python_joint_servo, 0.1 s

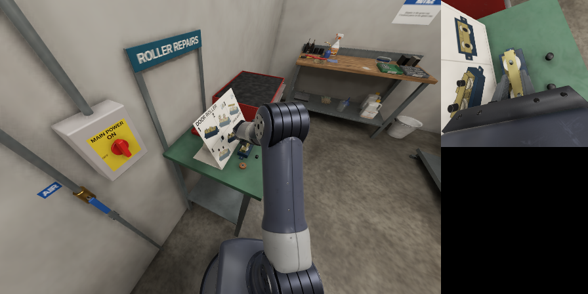R joints -14 47 79 139 -31 66, 668 70 66, 53 -22 -81, -36 -93 2, 27. Torso joints 522. Base. Camera 22 163 669, 69 7 -72, 11 -99 0
arm.servo_j([-0.240, 0.820, 1.370, 2.419, -0.549, 1.150])
arm.gripper.move(0.027)
torso.move(0.522)
base.move(0.000, 0.000, 0.000)

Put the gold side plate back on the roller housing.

arm.servo_j([-0.240, 0.821, 1.369, 2.421, -0.549, 1.149])
arm.gripper.move(0.036)
